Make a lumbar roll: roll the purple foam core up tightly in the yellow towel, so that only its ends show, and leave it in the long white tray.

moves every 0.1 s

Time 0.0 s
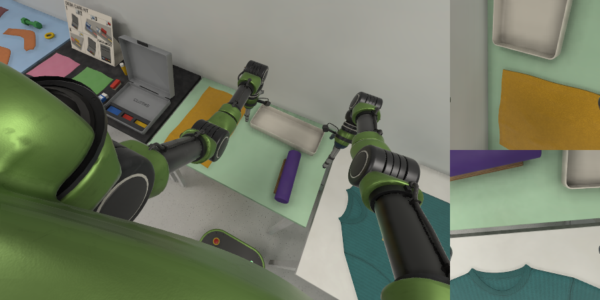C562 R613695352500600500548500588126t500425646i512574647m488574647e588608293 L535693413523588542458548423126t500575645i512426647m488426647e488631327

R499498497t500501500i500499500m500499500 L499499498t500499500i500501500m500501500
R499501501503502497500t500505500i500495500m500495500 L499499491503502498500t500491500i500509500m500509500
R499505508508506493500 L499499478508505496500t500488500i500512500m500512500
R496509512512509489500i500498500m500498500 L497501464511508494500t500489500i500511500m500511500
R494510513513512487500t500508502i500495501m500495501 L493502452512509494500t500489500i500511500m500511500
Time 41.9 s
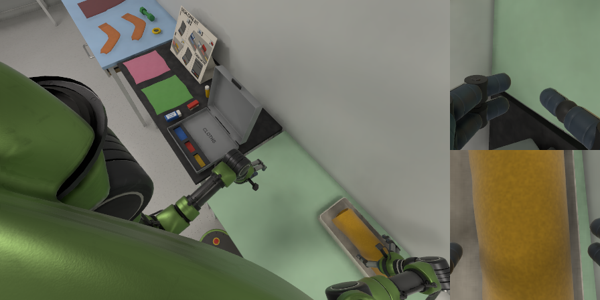C562 R653732259516586548577459548112t500435646i512564647m488564647e577653224 L536707335564567538446574460026t500522646i512479646m488479646e447654262

R495461487504500493500
R491461485504501492500
R483460483504502490500
R475459480504502488500
R467458478504503486500
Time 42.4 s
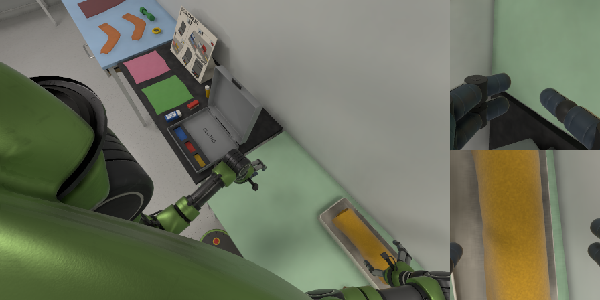C562 R647716253529580552571446544112t500435646i512564647m488564647e561655220 L536707335564567538446574460026t500522646i512479646m488479646e447654262

R461457475504503486500
R458456475503504485500
R458456474503504485500
R465464479503503487500
R478478487
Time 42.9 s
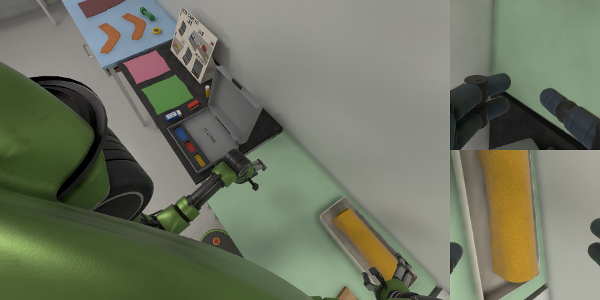C562 R633699243546570554561431538112t500435646i512564647m488564647e534653219 L537707335564567538446574460026t500522646i512479646m488479646e448654262

R490490494
hold
hold
hold
hold
hold
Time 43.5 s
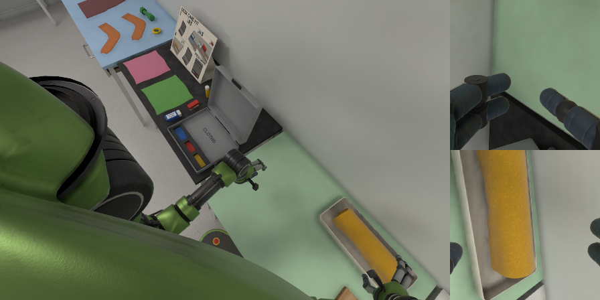C562 R631697242548569554560429538112t500435646i512564647m488564647e529652220 L536707335564567538446574460026t500522646i512479646m488479646e447654262

R499500499
R499501499
hold
hold
hold
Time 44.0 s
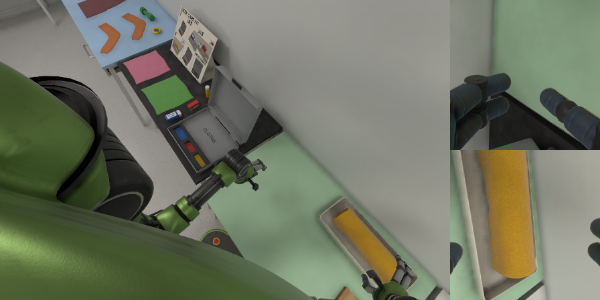C562 R631698242548569554560429538112t500435646i512564647m488564647e529652220 L537707335564567538446574460026t500522646i512479646m488479646e447654262

hold
hold
hold
hold
hold
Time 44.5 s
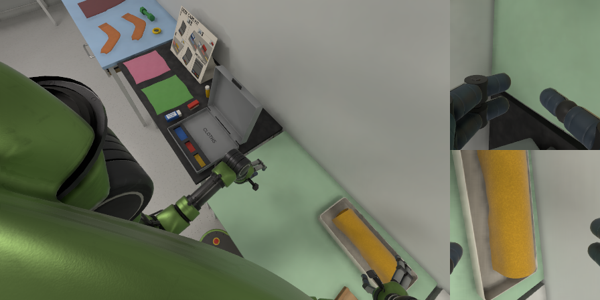C562 R631698242548569554560429538112t500435646i512564647m488564647e529652220 L537707335564567538446574460026t500522646i512479646m488479646e447654262

hold
hold
hold
hold
hold
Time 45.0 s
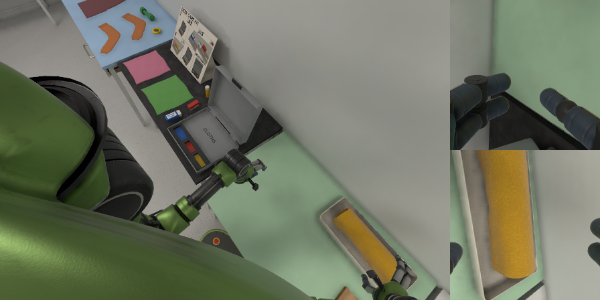C562 R631698242548569554560429538112t500435646i512564647m488564647e529652220 L537707335564567538446574460026t500522646i512479646m488479646e447654262

done
